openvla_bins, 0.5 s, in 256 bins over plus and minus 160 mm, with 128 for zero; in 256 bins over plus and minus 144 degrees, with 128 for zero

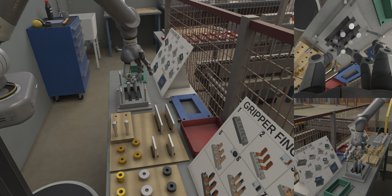R -59 -96 995, 8 82 57, 59 -50 63, 10, tips 0 -18 175, 30 95 176, 0 16 178, -30 94 176. Base. Camera 1427, -4 -85 -53

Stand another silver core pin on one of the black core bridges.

128 138 134 128 128 128 0 128 128 128 128 128 128 128 128 128 128 128 128 128 128 128
